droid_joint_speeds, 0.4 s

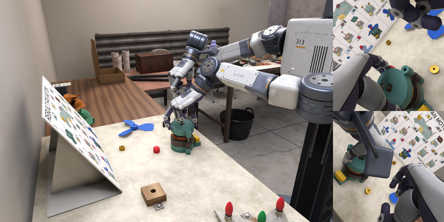R joints 52 55 -41 119 59 -82 30, 529 -224 162, 0 0 -100, 94 34 0, 19, tips 17 23 107, 17 71 108, 7 44 74, -10 40 66, -21 39 59. L joints 77 6 -84 84 43 -76 64, 591 -108 93, 1 1 -100, -96 28 -1, 77, tips 14 3 125, 23 -89 125, 6 -89 125, -10 -43 56, -22 -42 51. Torso joints 665. Base. Camera 942 578 462, -37 -85 -38, -92 40 -2

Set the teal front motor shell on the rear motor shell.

[0.00, 0.00, 0.00, 0.00, 0.00, 0.00, 0.00, 0.81, 0.000, 0.000, 0.000, 0.000, 0.000, 0.000, 0.000, 0.000, 0.000, 0.000, 0.000, 0.000, 0.000, 0.000, 0.000, -0.01, -0.01, -0.01, -0.01, 0.00, 0.01, -0.02, 0.35, 0.000, 0.000, 0.000, 0.000, 0.000, 0.000, 0.000, 0.000, 0.000, 0.000, 0.000, 0.000, 0.000, 0.000, 0.000, 0.000, 0.000, 0.000, 0.000]
